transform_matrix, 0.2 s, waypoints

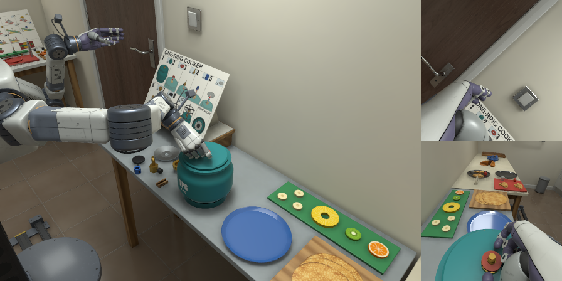R 541 -447 182, 49 -18 -85, -29 -96 4, 26, tips 16 18 107, 17 74 108, 6 44 66, -10 42 58, -22 41 53. L 543 85 458, 66 -75 -3, -75 -66 -8, 96, tips 15 12 123, 21 -106 124, 4 -106 125, -13 -107 122, -28 -104 102. Base. Camera -53 -1090 820, 57 60 -56, 73 -68 2
right matrix: 0.823 -0.291 0.487 0.541 -0.230 -0.956 -0.183 -0.447 0.519 0.038 -0.854 0.182; gripper: 0.026; thumb: 0.016 0.018 0.107; index: 0.017 0.074 0.108; middle: 0.006 0.044 0.066; ring: -0.010 0.042 0.058; little: -0.022 0.041 0.053
left matrix: -0.041 -0.746 0.665 0.543 -0.072 -0.662 -0.746 0.085 0.997 -0.078 -0.027 0.458; gripper: 0.096; thumb: 0.015 0.012 0.123; index: 0.021 -0.106 0.124; middle: 0.004 -0.106 0.125; ring: -0.013 -0.107 0.122; little: -0.028 -0.104 0.102
base: 0.000 0.000 0.000

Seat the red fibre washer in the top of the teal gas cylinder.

right matrix: 0.823 -0.291 0.488 0.542 -0.229 -0.956 -0.184 -0.447 0.520 0.040 -0.853 0.182; gripper: 0.029; thumb: 0.016 0.016 0.106; index: 0.016 0.077 0.107; middle: 0.006 0.044 0.073; ring: -0.010 0.041 0.064; little: -0.022 0.040 0.056
left matrix: -0.040 -0.746 0.665 0.543 -0.072 -0.661 -0.747 0.086 0.997 -0.078 -0.027 0.458
